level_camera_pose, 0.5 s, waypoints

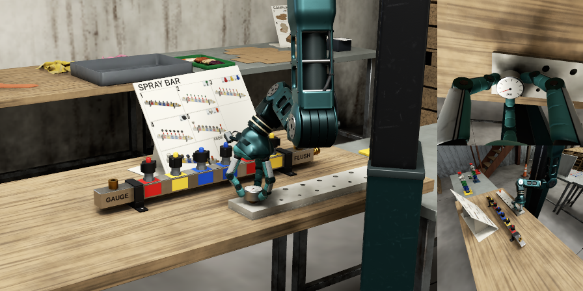R 86 594 1617, 0 100 0, 98 0 20, 42, tips 0 -29 151, 25 15 151, -26 15 152. Base. Camera 647, 0 28 96, 100 0 0
R522648654500600500598500520042t500500500i500500500m500500500 B500500500

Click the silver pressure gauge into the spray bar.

R513635654500600500598500520027t500533482i461477471m541477470
